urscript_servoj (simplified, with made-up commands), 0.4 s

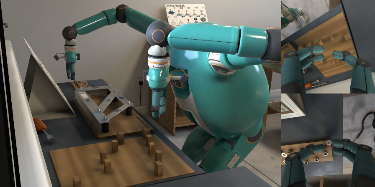R joints 136 99 -123 89 109 -71 104, 495 -503 21, 0 1 -100, -8 -100 -1, 20, tips 0 -19 129, 12 18 131, -12 18 131. L joints 145 108 -106 112 -72 93 91, 430 402 137, 0 -1 -100, 51 86 -1, 19, tips 0 19 129, 12 -18 131, -12 -17 130. Torso joints 355. Base. Camera 830 1262 504, -36 -88 -30, -93 37 1
right: servoj([2.3710, 1.7296, -2.1553, 1.5495, 1.8972, -1.2378, 1.8151])
right: rq_move(215)
right: set_thumb([0.000, -0.019, 0.129])
right: set_index([0.012, 0.018, 0.131])
right: set_middle([-0.012, 0.018, 0.131])
left: servoj([2.5383, 1.8874, -1.8499, 1.9579, -1.2635, 1.6176, 1.5849])
left: rq_move(216)
left: set_thumb([0.000, 0.019, 0.129])
left: set_index([0.012, -0.018, 0.131])
left: set_middle([-0.012, -0.017, 0.130])
set_torso([0.355])
set_base([0.000, 0.000, 0.0000])

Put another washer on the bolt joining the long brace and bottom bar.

right: servoj([2.3364, 1.7207, -2.1594, 1.5502, 1.8994, -1.1980, 1.8129])
right: rq_move(216)
left: set_middle([-0.012, -0.018, 0.131])
